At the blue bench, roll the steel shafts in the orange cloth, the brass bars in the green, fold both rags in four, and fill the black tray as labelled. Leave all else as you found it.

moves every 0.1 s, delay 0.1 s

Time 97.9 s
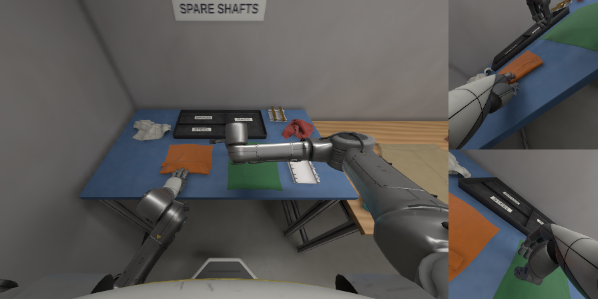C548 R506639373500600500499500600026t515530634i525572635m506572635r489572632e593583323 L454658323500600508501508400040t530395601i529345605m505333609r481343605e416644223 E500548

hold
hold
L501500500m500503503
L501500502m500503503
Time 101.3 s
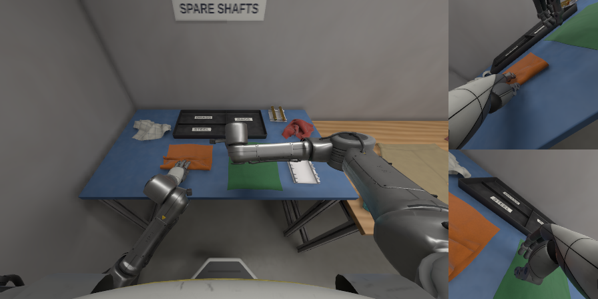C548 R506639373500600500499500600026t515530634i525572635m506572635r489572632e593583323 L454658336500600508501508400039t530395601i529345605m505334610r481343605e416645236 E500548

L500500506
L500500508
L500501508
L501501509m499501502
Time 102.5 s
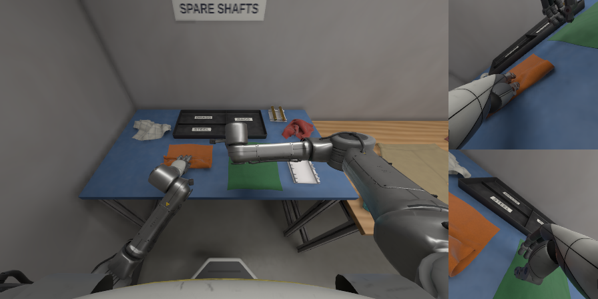C548 R506639373500600500499500600026t515530634i525572635m506572635r489572632e593583323 L453659346500600507501507400036t531394599i529345605m505338614r481343605e417644245 E500548

L500500501
Lt499503503
hold
Lt499503504m500496495
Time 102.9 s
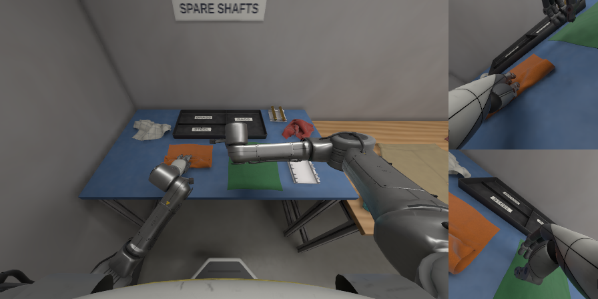C548 R506639373500600500499500600026t515530634i525572635m506572635r489572632e593583323 L453659347500600508501508400036t531394599i529345605m505338615r481343605e417644245 E500548

hold
hold
L500499499
L500496499t499503504m500501500
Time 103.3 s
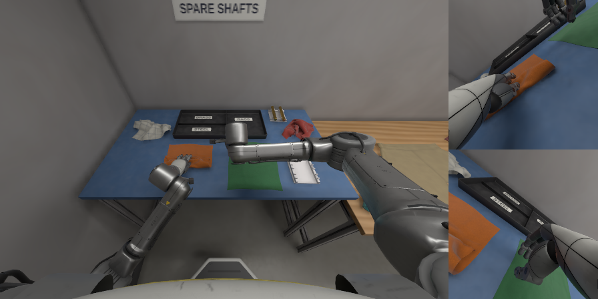C548 R506639373500600500499500600026t515530634i525572635m506572635r489572632e593583323 L453659347500600508501508400037t531395600i529345605m505338614r481343605e417644245 E500548

L500492499m500497496
L500489499
L500487496t500499499
L501487491t500498498
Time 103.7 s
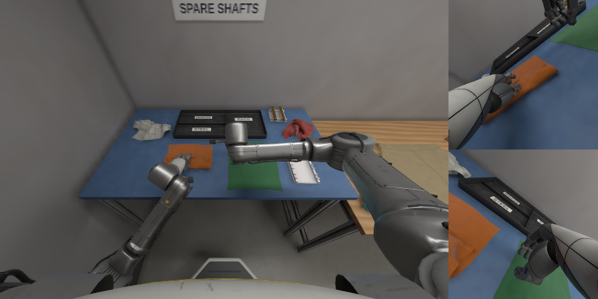C548 R506639373500600500499500600026t515530634i525572635m506572635r489572632e593583323 L453656347500600507501507400039t530398604i529345605m505338615r481343605e417644247 E500548

L500490483m500496495
L500493476e496500487
L500496471
L500497470m500501500
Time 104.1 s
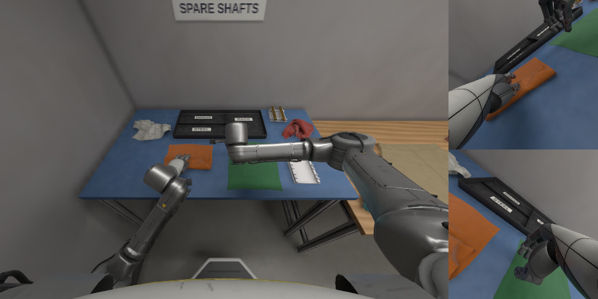C548 R506639373500600500499500600026t515530634i525572635m506572635r489572632e593583323 L453652340500600508501508400038t530396602i529345605m505338614r481343605e416644241 E500548

L500498472m500497496
L500499476
L500499482
L501499488
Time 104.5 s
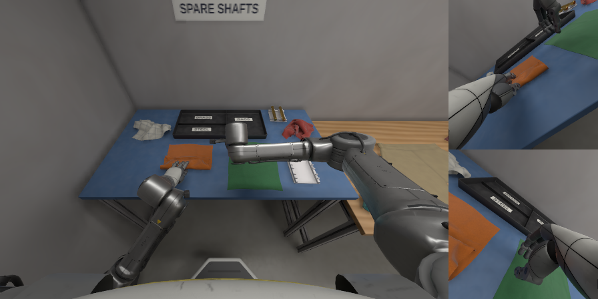C548 R507639373500600500499500600026t515530634i525572635m506572635r489572632e593583323 L453652330500600508501508400037t530396601i529345605m505339616r481343605e416644234 E500548

Lm500496495
hold
hold
L500499499
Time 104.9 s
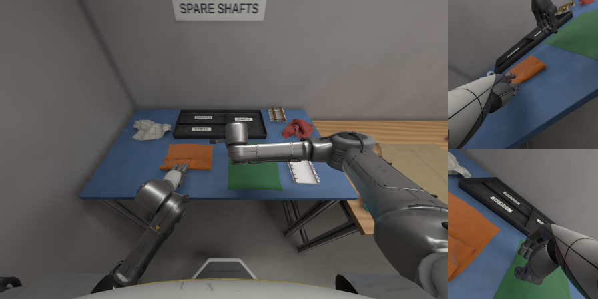C548 R506639373500600500499500600026t515530634i525572635m506572635r489572632e593583323 L454652327500600507501507400038t530396601i529345605m505338615r481343605e416644231 E500548

Lm500501500
Lm500497496
hold
hold
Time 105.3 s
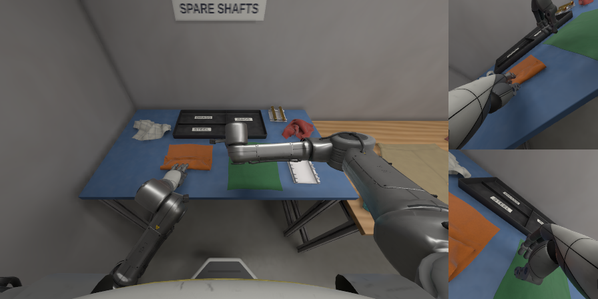C548 R506639373500600500499500600026t515530634i525572635m506572635r489572632e593583323 L454652327500600507501507400037t530396601i529345605m505340617r481343605e416644231 E500548

hold
Lm500496495
hold
hold
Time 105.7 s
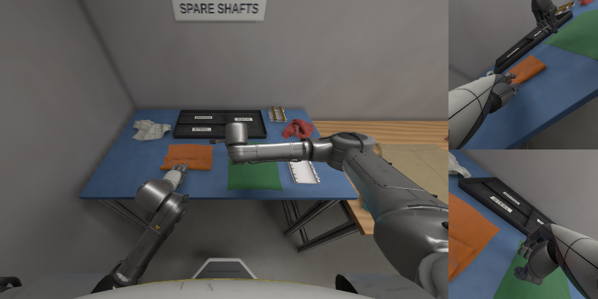C548 R506639373500600500499500600026t515530634i525572635m506572635r489572632e593583323 L454652327500600507501507400038t530396601i529345605m505338615r481343605e416644231 E500548

hold
Lm500501500
Lm500497496
hold
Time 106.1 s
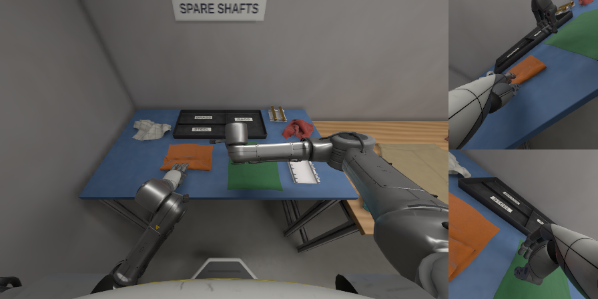C548 R506639373500600500499500600026t515530634i525572635m506572635r489572632e593583323 L454652327500600507501507400037t530396601i529345605m505340617r481343605e416644231 E500548

Lm500494493
hold
hold
Lm500501500
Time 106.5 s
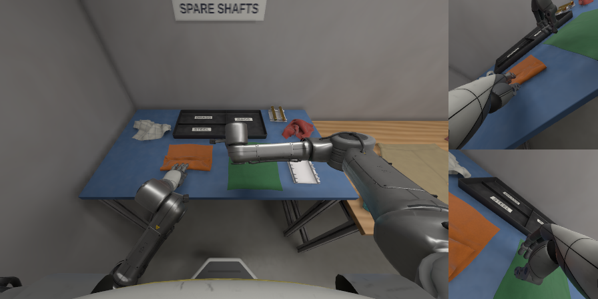C548 R506639373500600500499500600026t515530634i525572635m506572635r489572632e593583323 L454652327500600507501507400038t530396601i529345605m505337614r481343605e416644231 E500548

Lm500501500
Lm500501500
Lm500494493
L501499500500500499500
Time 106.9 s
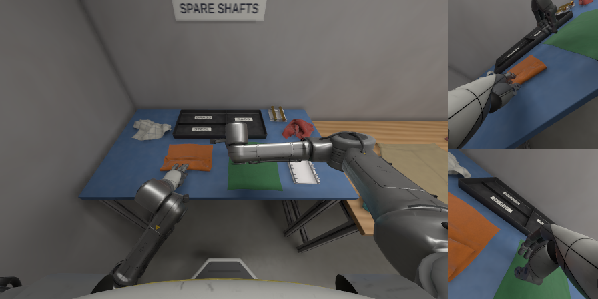C548 R506639373500600500499500600026t515530634i525572635m506572635r489572632e593583323 L454652327500600507501507400036t530396601i529345605m505341618r481343605e416644231 E500548

L502498502500499498500
L504496507500498495500
L506493511500496492500m500501500
L508491515500495489500
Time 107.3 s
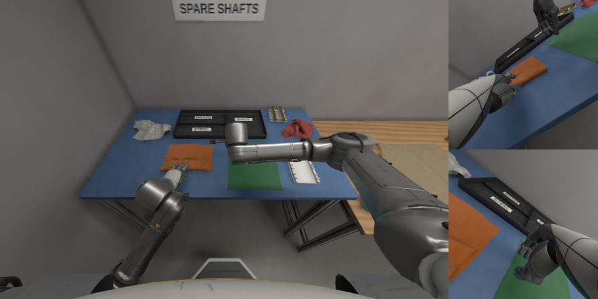C548 R507639373500600500499500600026t515530634i525572635m506572635r489572632e593583323 L455651329505600507503507400038t530396602i529345605m505337614r481343605e418645234 E500548

L510490518500494487500m500501500
L511489520500493485500m500494493
L512488520500493485500e510501518
L511489520500493485500e499498519
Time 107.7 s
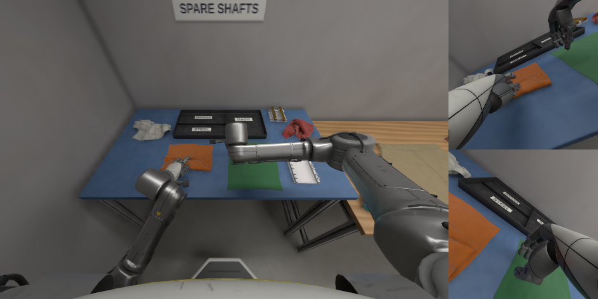C548 R506639373500600500499500600026t515530634i525572635m506572635r489572632e593583323 L460647337523597508513505401037t530396601i529345605m505339616r481343605e424646240 E500548

L511489520501493485500e500498518
L511489520501493485500m500501500e503499516
L512489520501494485500e501498516
L511491520500493485500m500501500e502498515
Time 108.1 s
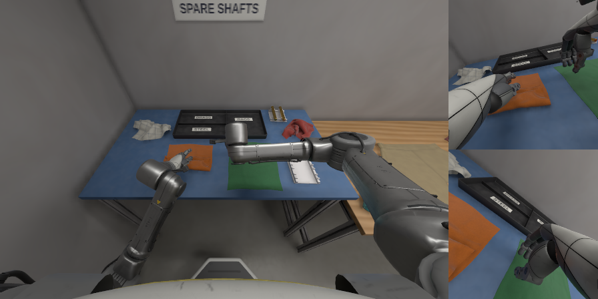C548 R507639373500600500499500600026t515530634i525572635m506572635r489572632e593583323 L465642346542590511523501403037t530396602i529345605m505339616r481343605e424645247 E500548

L509495521499493485500m500494493e503498514
L508500523498493486500e500497515
L506505525497493487500e500497515
L503510523497494488500e499497513
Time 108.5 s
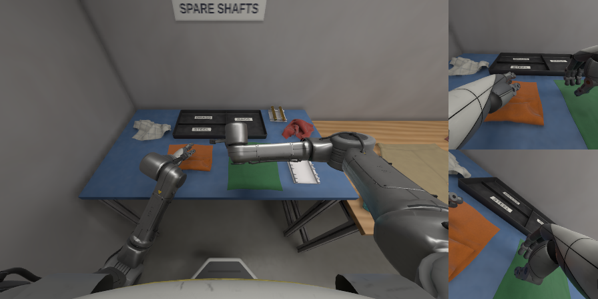C548 R506639373500600500499500600026t515530634i525572635m506572635r489572632e593583323 L469641355557581514531495405038t530396602i529345605m505338615r481343605e424645251 E500548

L502512519497495490500m500501500e494497510
L501513513498496494500e492497506
L500512507499498497500m500501500
L500511502m500494493
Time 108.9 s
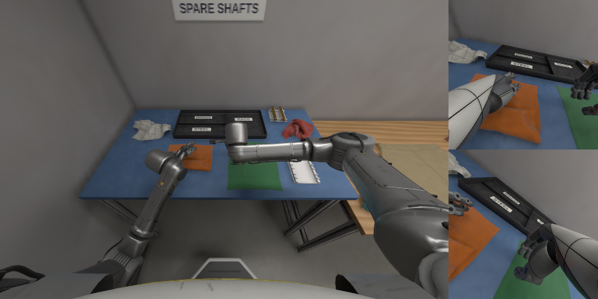C548 R506639373500600500499500600026t515530634i525572635m506572635r489572632e593583323 L470645363567573514536485408037t530396602i529345605m505340617r481343605e422643255 E500548

L500509499
L501506499
L500504499
L500502499m500501500
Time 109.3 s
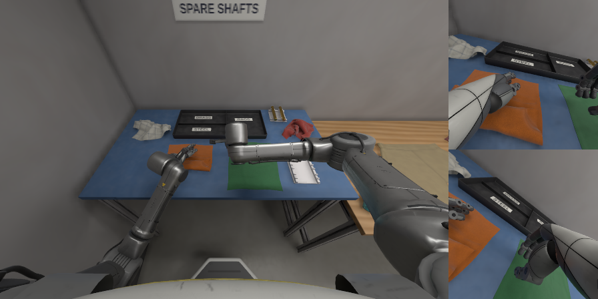C548 R506639373500600500499500600026t515530634i525572635m506572635r489572632e593583323 L471649364567572515536485408038t530396602i529345605m505337614r481343605e422644254 E500548

hold
Lm500496495
hold
hold
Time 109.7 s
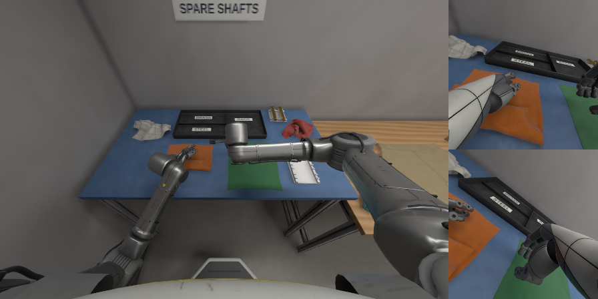C548 R506639373500600500499500600026t515530634i525572635m506572635r489572632e593583323 L471650364567573515536485408037t530396602i529345605m505340617r482343605e423644254 E500548

Lr499500500
L500500500
L500499502m500501500
L500499504
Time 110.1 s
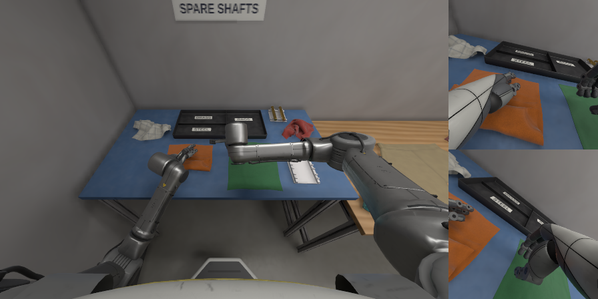C548 R506639373500600500499500600026t515530634i525572635m506572635r489572632e593583323 L470650364567573515536485408038t530396602i529345605m505338615r481343605e423644254 E500548

L500499505m500496495
L501499506
L501499506r499501500
L500500505r499501500
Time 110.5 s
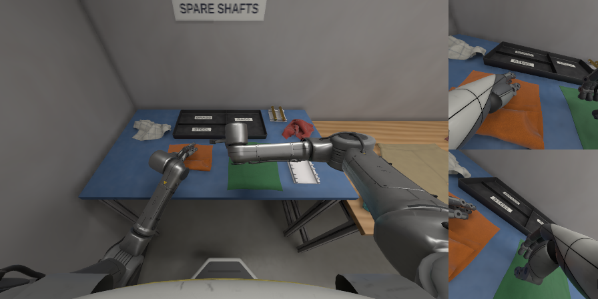C548 R506639373500600500499500600026t515530634i525572635m506572635r489572632e593583323 L471650367567573515536485408038t530396602i529345605m505337614r481344605e423643256 E500548

L500500503
L500499502m500501500
hold
L500499500500500499500m500496495r499499500
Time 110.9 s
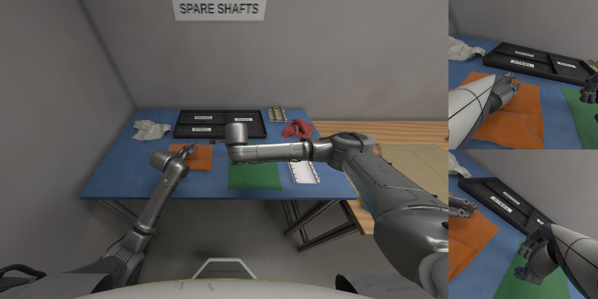C548 R506639373500600500499500600026t515530634i525572635m506572635r489572632e593583323 L470650368567573515536485408037t530396602i529345605m505341618r481344605e423643258 E500548

hold
hold
L500501499
L501502500m500501500
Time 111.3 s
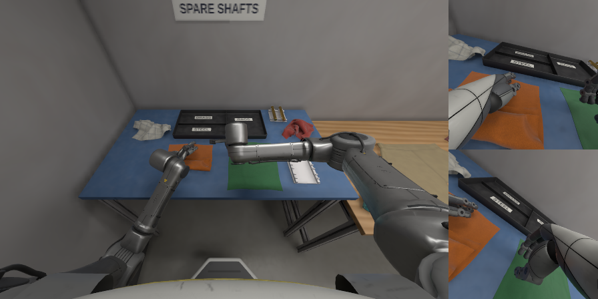C548 R506639373500600500499500600026t515530634i525572635m506572635r489572632e593583323 L470650368567572515536485408038t530396602i529345605m505337614r481343605e423643257 E500548

L501502501
L501503502m500496495
L500503503r498501500
L500502505r498500500
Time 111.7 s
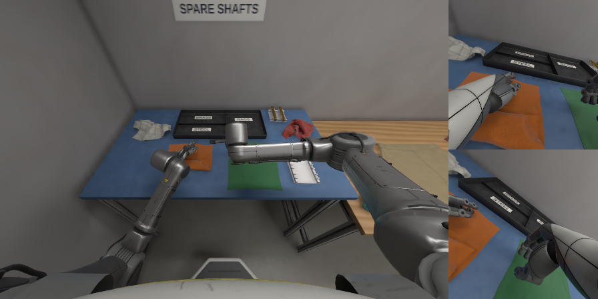C548 R506639373500600500499500600026t515530634i525572635m506572635r489572632e593583323 L470651370567573516537486408038t530396602i529345605m505338615r482343605e423643258 E500548

L501501506r497501501
L501501506
L500501504m500501500r497502501
Lm500497496r497501501
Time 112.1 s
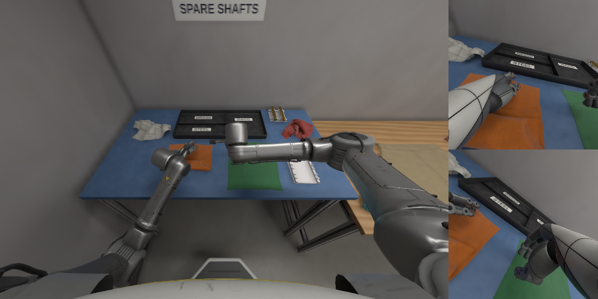C548 R506639373500600500499500600026t515530634i525572635m506572635r489572632e593584323 L470651372567573516537486408038t530396602i529345605m505338615r482344605e424643260 E500548

L501502501
hold
hold
Lm500496495r497500500
hold
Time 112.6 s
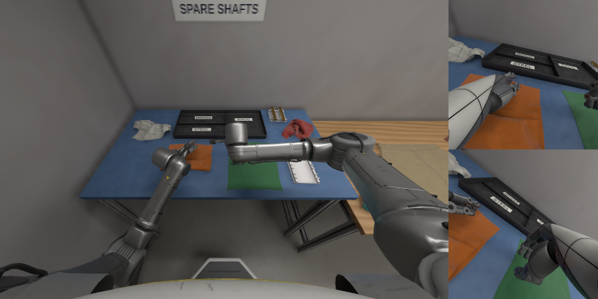C548 R506639373500600500499500600026t515530634i525572635m506572635r489572632e593584323 L470651372566573517538487408038t530396602i529345605m505338614r481344606e424643260 E500548

L501500500
L501497499499501498500r497500499
L500492499501501498500m500501500
L500487497502500498500m500497496
L500483494503500498500r501499500
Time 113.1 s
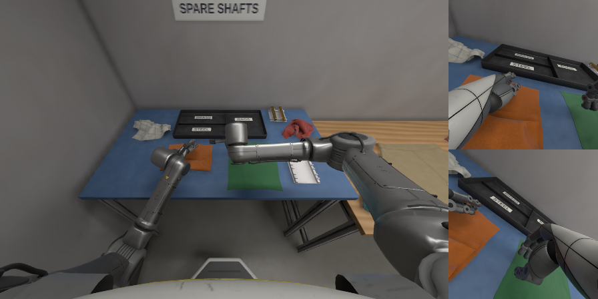C548 R506639373500600500499500600026t515530634i525572635m506572635r489572632e593583323 L470648372568572518537487408037t530396602i529345605m505340617r478344605e424643259 E500548

L500482491505500497500r502499500
L500486486507499497500
L499492480508499498500
L500500472510500498500
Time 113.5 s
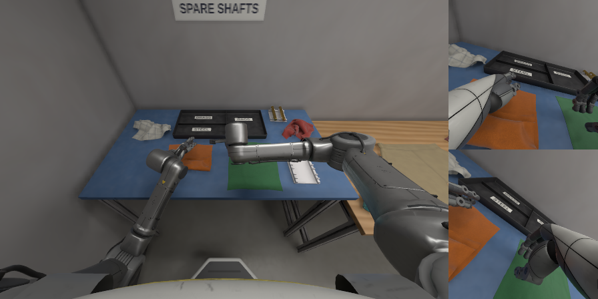C548 R506639373500600500499500600026t515530634i525572635m506572635r489572632e593583323 L470642367569568524538494408038t530396602i529345605m505338615r480343605e424644252 E500548

L500505467512500497500r501500500
L500508464513500497500e498505446
L499509464513499498500e494501447
L499510467511500498500e492498453
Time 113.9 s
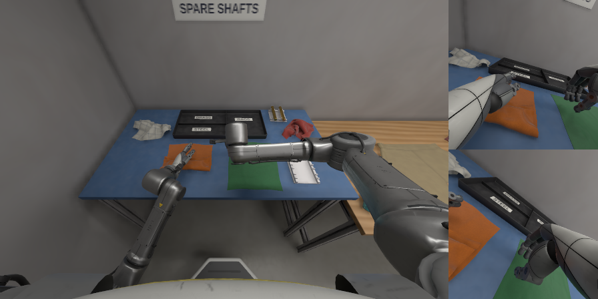C548 R506639373500600500499500600026t515530634i525572635m506572635r489572632e593583323 L470644354571561536539510408038t530396602i529345605m505338615r481343605e424646231 E500548

L500510472509500498500e497497460
L501511480507500498500
L501512487505500498500
L501511493
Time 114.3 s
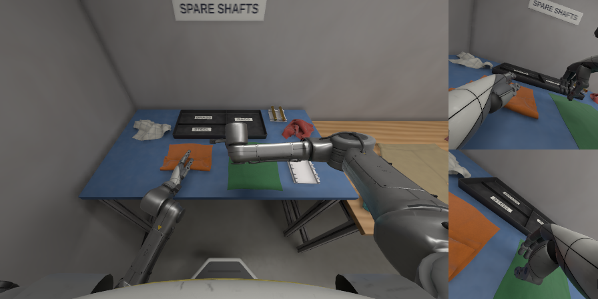C548 R507639373500600500499500600026t515530634i525572635m506572635r489572632e593583323 L470648346571556542539518410038t530396602i529345605m505338615r481343605e424645220 E500548

L500510497
L500509499
L500508499
L500505499
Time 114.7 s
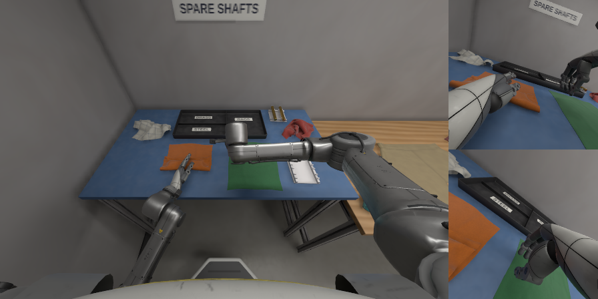C548 R506639373500600500499500600026t515530634i525572635m506572635r489572632e593583323 L470653345572554543539519410038t530396602i529345605m505338615r482343604e425645216 E500548

L500504499r499501501
hold
Lr496502502
Lr495503503
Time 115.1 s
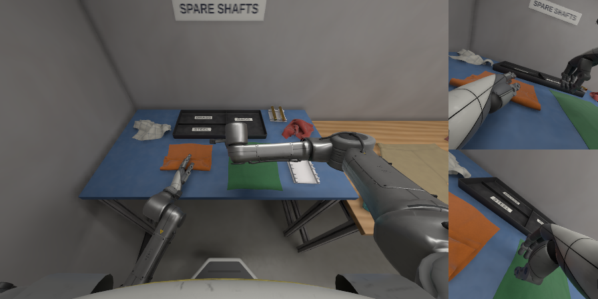C548 R506639373500600500499500600026t515530634i525572635m506572635r489572632e593583323 L470654345572555543539520410038t530396602i529345605m505338615r484342603e425645216 E500548

hold
Lr494503503
Lr494503503
Lr494503504
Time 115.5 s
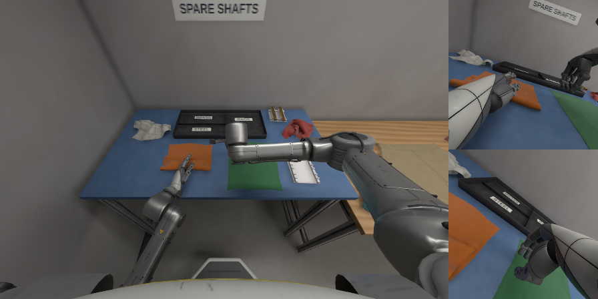C548 R506639373500600500499500600026t515530634i525572635m506572635r489572632e593583323 L470653345572555543539520410038t530396602i529345605m505338615r483342604e425645216 E500548

L500501500r494504504
L500501502r494504504
L500501504r493504504
L500501506r493504504
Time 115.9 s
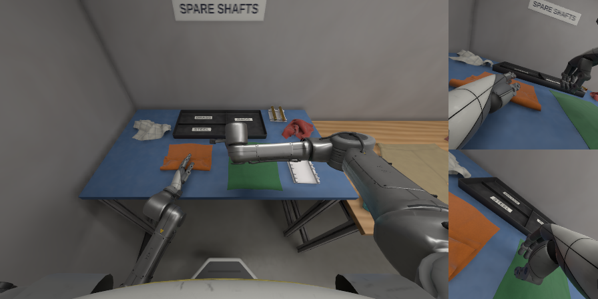C548 R506639373500600500499500600026t515530634i525572635m506572635r489572632e593583323 L470653347572555543539520410038t530396602i529345605m505338615r482343604e425645217 E500548

L501501508
L501501509r494504504
L500502509
L500502509
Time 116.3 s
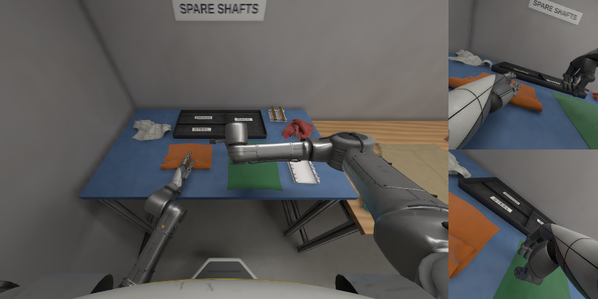C548 R506639373500600500499500600026t515530634i525572635m506572635r489572632e593583324 L470654350571555543539520410038t530396602i529345605m505338615r480344605e425646221 E500548

L501502509r496503503
L501503509
L501503509
L500502509
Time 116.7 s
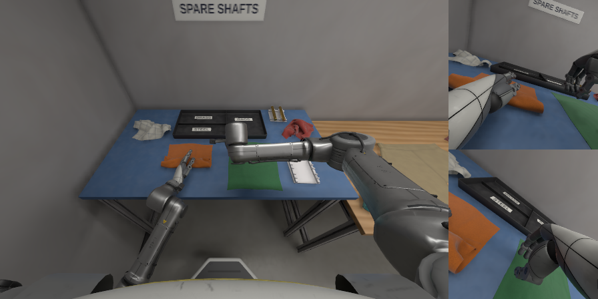C548 R506639373500600500499500600026t515530634i525572635m506572635r489572632e593583323 L470654354571555544539521410038t530396602i529345605m505338615r481344605e426646225 E500548

L500502509
L500502508
L501502507
L501502506
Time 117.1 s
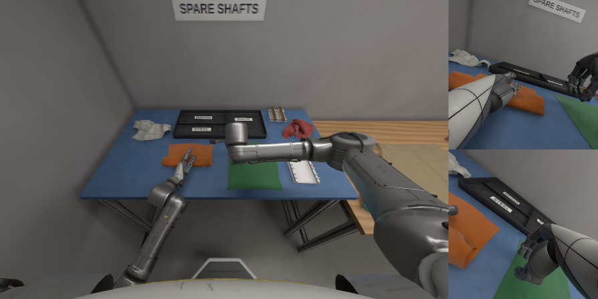C548 R506639373500600500499500600026t515530634i525572635m506572635r489572632e593583323 L470654358571555543539520410038t530396602i529345605m505338615r480344606e425647228 E500548

L500502504r497502503
L500502502
hold
L501502500r497505505
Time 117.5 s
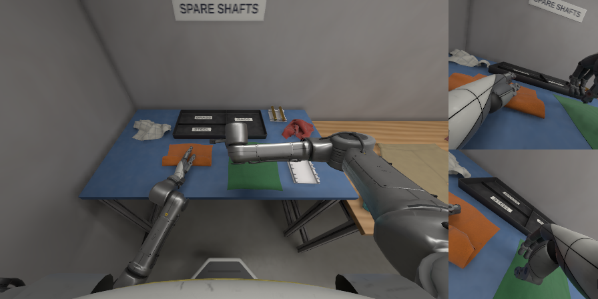C548 R506639373500600500499500600026t515530634i525572635m506572635r489572632e593583323 L470654359571555544539521410038t530396602i529345605m505338615r481343605e426647230 E500548

Lr497504504
hold
Lr497502501
hold
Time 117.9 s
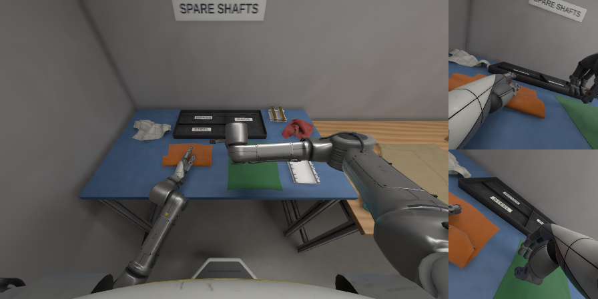C548 R506639373500600500499500600026t515530634i525572635m506572635r489572632e593583323 L470654359571555543539520410038t530396602i529345605m505338615r481344606e426647230 E500548

hold
Lr496501501
hold
Lr496500501
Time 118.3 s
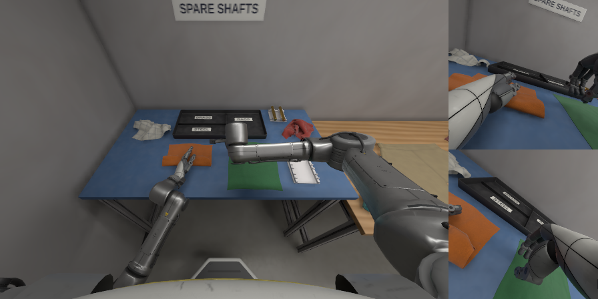C548 R506639373500600500499500600026t515530634i525572635m506572635r489572632e593583323 L470654359572555543539520410038t530396602i529345605m505338615r481344606e425647230 E500548

hold
hold
hold
hold
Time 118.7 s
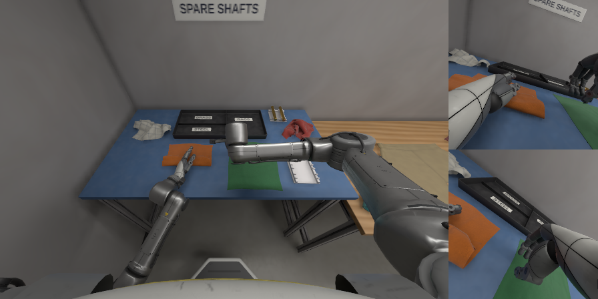C548 R506639373500600500499500600026t515530634i525572635m506572635r489572632e593583323 L470654359571555543539520410038t530396602i529345605m505338615r481342604e425647230 E500548

hold
L500501500r497503503
L500502501
L500502503r497504503
L500502505
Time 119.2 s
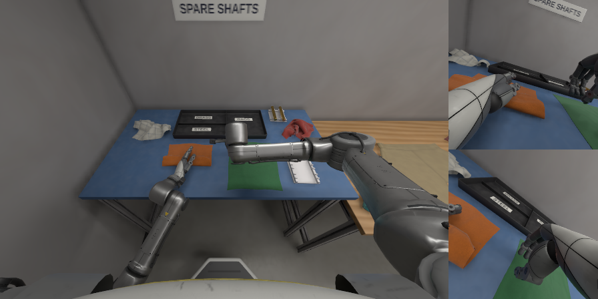C548 R506639373500600500499500600026t515530634i525572635m506572635r489572632e593583323 L470654360571555543539520410038t530396602i529345605m505338615r481343605e425647230 E500548

L500501506
L500501507
L500501508
L500501508
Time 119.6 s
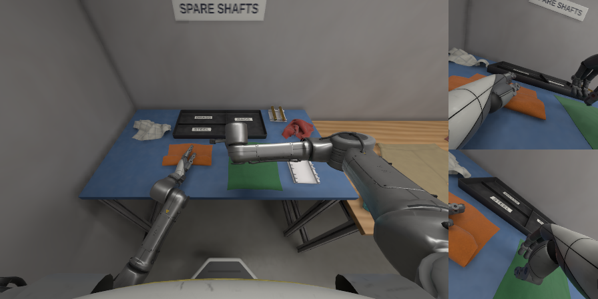C548 R506639373500600500499500600026t515530634i525572635m506572635r489572632e593583323 L470655362572555543539520410038t530396602i529345605m505338615r480346607e425647233 E500548

L501501508r497500501
L500501508r498500500
L500501508r498500500
L501501508r499500500
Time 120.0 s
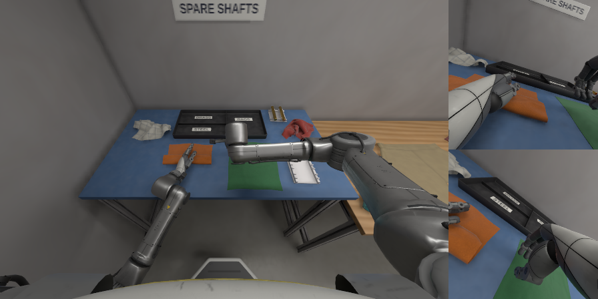C548 R506639373500600500499500600026t515530634i525572635m506572635r489572632e593583323 L470655366572555543539520410038t530396602i529345605m505338615r480344606e425647236 E500548

L501501508
L500501508
L500501508
L500501508r500501501
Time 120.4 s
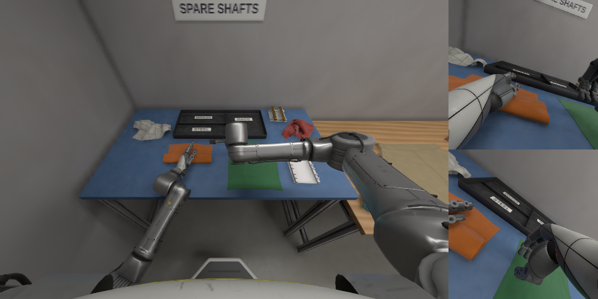C548 R506639373500600500499500600026t515530634i525572635m506572635r489572632e593583323 L470655370572555543539519410038t530396602i529345605m505338615r480343605e426646240 E500548

L501500507
L501500506
L500500504
L500500503
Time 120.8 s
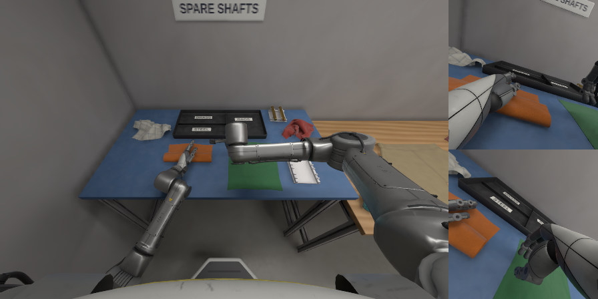C548 R506639373500600500499500600026t515530634i525572635m506572635r489572632e593583323 L470656373572555543539519410038t530396602i529345605m505338615r481344605e426646243 E500548

hold
hold
Lr500500501
hold
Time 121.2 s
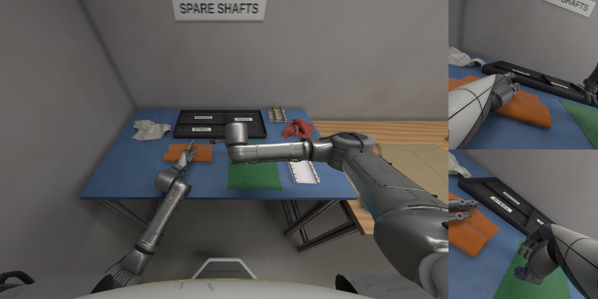C548 R506639373500600500499500600026t515530634i525572635m506572635r489572632e593583323 L470656373572555543539519410038t530396602i529345605m505338615r481344605e426646243 E500548

hold
L500498499
L501495498
L501491498
